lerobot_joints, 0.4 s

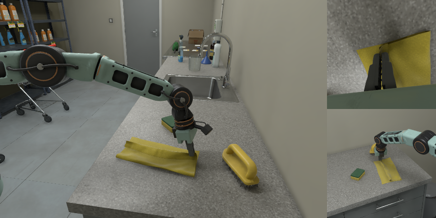R joints -22 81 -11 32 3 54 32, 816 236 7, 26 -6 -96, -21 -98 0, 2. Torso joints 255. Camera 797 -339 464, -14 89 -43, 99 15 0
{"j1.pos": -22.0, "j2.pos": 80.9, "j3.pos": -11.4, "j4.pos": 32.2, "j5.pos": 3.3, "j6.pos": 54.1, "j7.pos": 32.0, "grip.pos": 3, "t1.pos": 255.0}

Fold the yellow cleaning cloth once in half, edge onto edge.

{"j1.pos": -21.9, "j2.pos": 82.7, "j3.pos": -11.3, "j4.pos": 29.5, "j5.pos": 3.2, "j6.pos": 54.3, "j7.pos": 31.5, "grip.pos": 4, "t1.pos": 255.0}
